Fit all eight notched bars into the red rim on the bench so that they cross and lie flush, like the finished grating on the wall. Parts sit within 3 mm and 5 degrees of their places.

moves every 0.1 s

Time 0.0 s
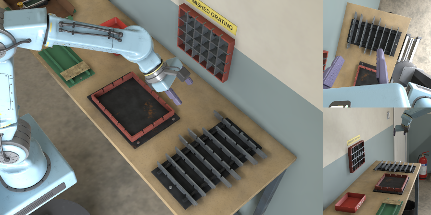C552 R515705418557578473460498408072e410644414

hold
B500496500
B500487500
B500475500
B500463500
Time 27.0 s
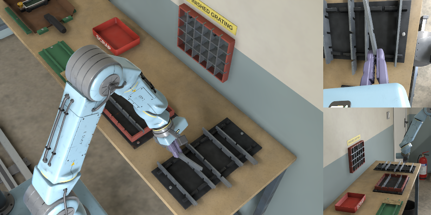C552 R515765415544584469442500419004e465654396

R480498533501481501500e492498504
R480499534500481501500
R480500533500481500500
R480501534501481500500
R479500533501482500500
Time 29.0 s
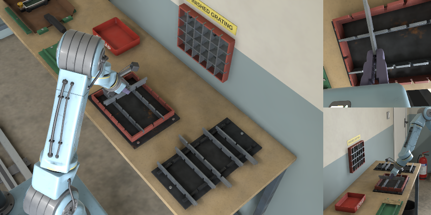C552 R471770484541585534564500423004e455662418

R498507503
hold
R500500500
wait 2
R500501500
R500503500500500499500
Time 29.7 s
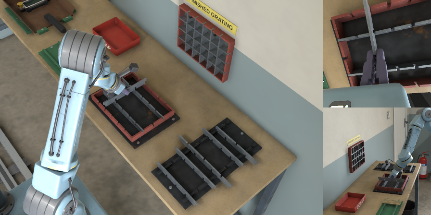C552 R470772485540585535564501423004e455663420

R499505500
R499505500
R500505500
R500505500
R500505500
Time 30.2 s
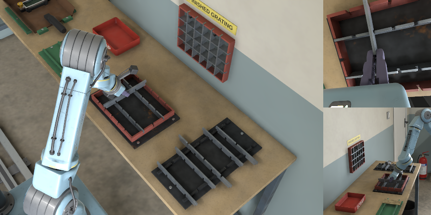C552 R470775485541584535564500423004e455665422

R500505499
R500505499
R500505500
R500505500
R500505500
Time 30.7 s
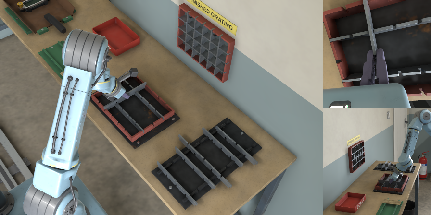C552 R470778485541584535564500423004e456666424

R500505500
R500505500
R500505499e505504502
R500503499
hold
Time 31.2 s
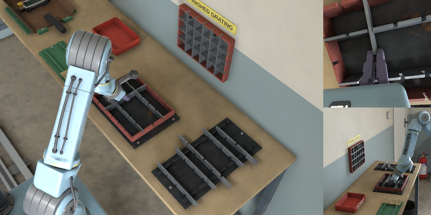C552 R470781485541584535564500423004e458668426

hold
R500500500500500500510
hold
hold
hold
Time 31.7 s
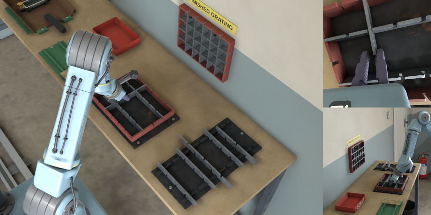C552 R470781485541584535564500423016e458668426

R500498500
R501494499
R502487498
R503477497500501500500
R509471495500504500500
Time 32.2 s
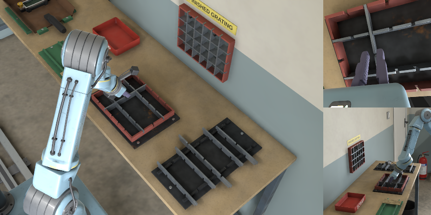C552 R471773484542584534563500423016e456665422

R522475488500510499500
R534483482500516499500
R539491479500519499500
R540497478500519499500
R541499477500519499500
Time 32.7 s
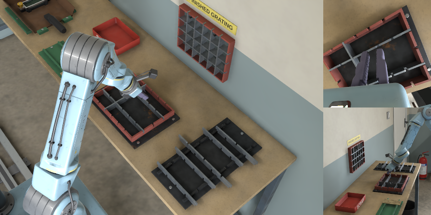C552 R490767474551584520537500407016e458660414

R540500477500519500500
R540500477500519499500
R540500478500519499500
R540500478500519499500
R540500477499519499500
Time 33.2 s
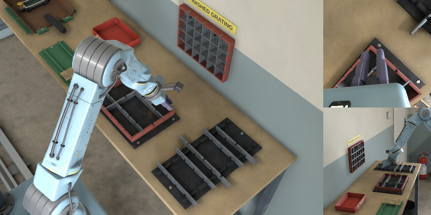C552 R513767461556583500501500400016e466662412

R539500478499519499500
R539500478500519499500
R539500477500519499500
R538500478500519500500
R538500478500519499500e522511496
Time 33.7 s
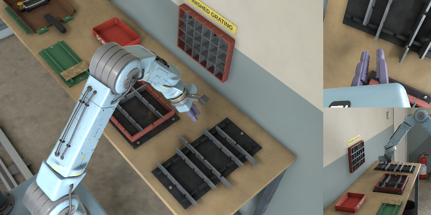C552 R534767449553583480466499406016e475666411

R538500478500519499500
R539500477500519499500
R538500478500518499500
R538502478500519499500
R537504479500518499500
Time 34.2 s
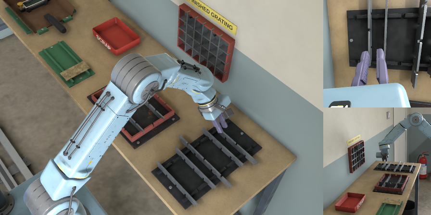C552 R555767437544582463435500424016e487674410

R534508480499516499500
R528510484500512500500
R519512490500507500500
R510511495500503500500
R503508498
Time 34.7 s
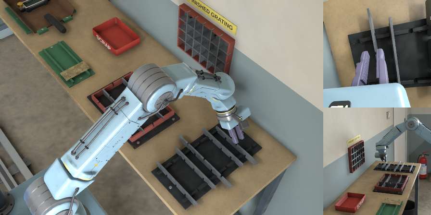C552 R566773431537582456424500436016e496683411

R501505499
hold
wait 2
R500500500
hold
R500505500500500499500
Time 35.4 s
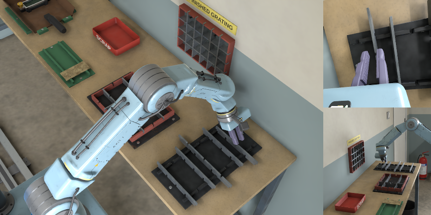C552 R566774431537582456424500435016e497684411

R500512501
R501515501
R501514501
R501510501
R501506501
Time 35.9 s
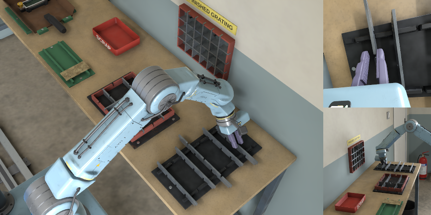C552 R566780431538582456424501435016e499688413

R500503500
R500501500
hold
hold
R500500500500500499484
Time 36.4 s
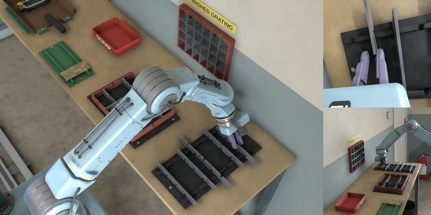C552 R566781431538582456424501435016e499688413

hold
hold
hold
hold
hold
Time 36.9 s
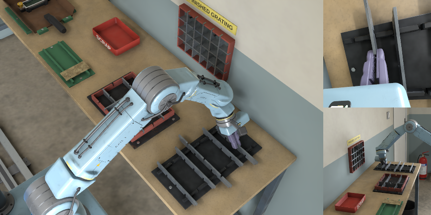C552 R567781431539581456424502435004e499688413

hold
R500494500
R500486500
R497476501500499500500
R493468503500498500500
R484470507500493500500
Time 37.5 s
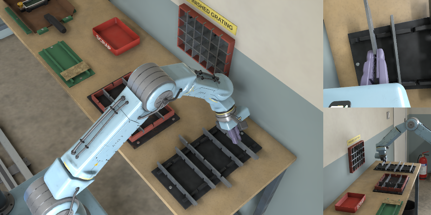C552 R565772432539581457425501434004e495682411

R476479512500486500500
R470488515499482500500
R468494515499481501500
R467498515500481501500
R468499515500482500500e483484495
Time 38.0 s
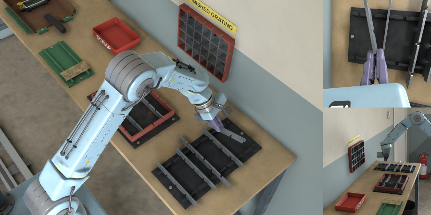C552 R550766439550581471449500414004e483670409

R467499516500482500500
R467500516500481500500
R466500516500481501500
R466500516500481501500
R467499515500482500500
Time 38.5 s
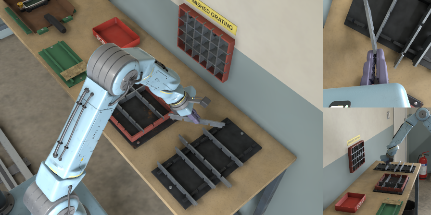C552 R531766448557581490482500402004e474663408

R466499515500482500500
R466499516500481500500
R467500516500481501500
R467500516500482501500
R466500515500481500500
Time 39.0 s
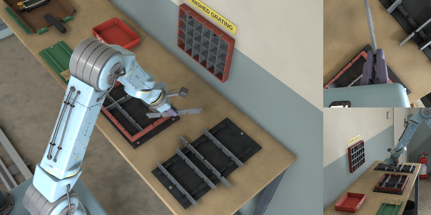C552 R513766456557581510518500402004e465659407

R465500515500481500500
R466500516500481500500
R466501516500482500500
R466503515500482501500
R467507514500483501500
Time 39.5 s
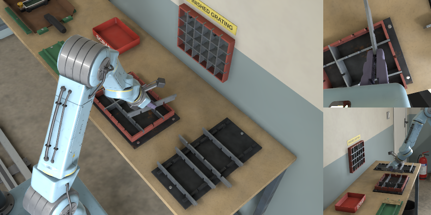C552 R496766464551581528548500412004e459656407

R469510514500484500500
R476512511500489500500
R486512506
R494509502
R498506500
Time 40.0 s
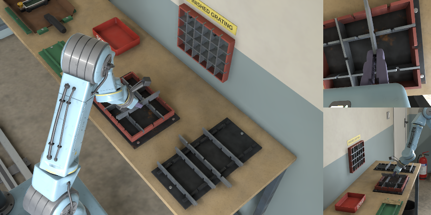C552 R483772470544582537564500423004e459659412

R500503500501499500500
R500501500
R500500500500500500500
hold
hold
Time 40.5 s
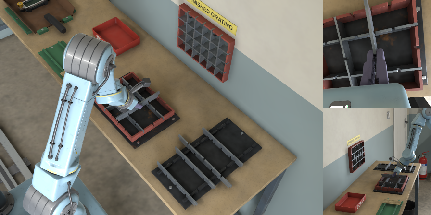C552 R483773470544581538564500423004e460660412

hold
R500500500
R500502500
R500504500
R500505499
R500505499
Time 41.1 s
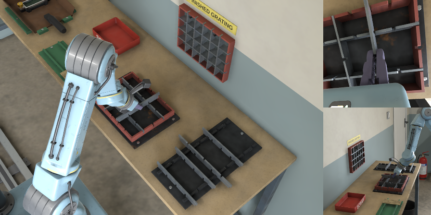C552 R483775469544581537564500424004e461661413

R500504500
R500504500
R500505500
R500505500
R500505500
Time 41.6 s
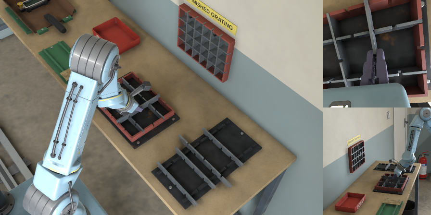C552 R483778470544582537564500423004e463663415

R500505500
R500505500
R500505500
R500505500
R500503500
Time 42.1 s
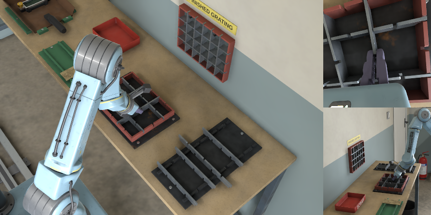C552 R483780469544581537564500423004e465665417

hold
R499500499500500500500
hold
hold
R500501500500500500510
